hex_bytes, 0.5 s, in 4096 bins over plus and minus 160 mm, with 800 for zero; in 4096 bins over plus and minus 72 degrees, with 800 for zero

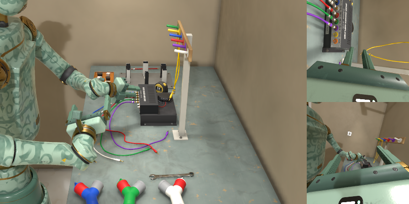R -179 624 1159, 2 -26 97, 91 -39 -12, 110. L -52 805 1629, 78 30 55, 43 -89 -13, 27. Base. Camera 1759, 2 46 89, 100 -3 0

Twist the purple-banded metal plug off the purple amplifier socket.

8008008008008008000009536BC7C496C9CB537C19800800800
